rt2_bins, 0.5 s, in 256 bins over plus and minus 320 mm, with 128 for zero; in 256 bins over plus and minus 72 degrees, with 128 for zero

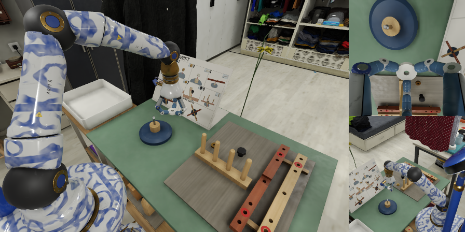R 535 58 962, 0 -1 -100, 88 -47 0, 34, tips 0 -26 132, 21 12 132, -21 12 132. Base. Camera 127 -372 1419, 54 56 -63, 70 -72 -4

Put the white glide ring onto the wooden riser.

0 111 154 128 128 128 152 221 128 128 128 128 128 128 128 128 128 128 128 128
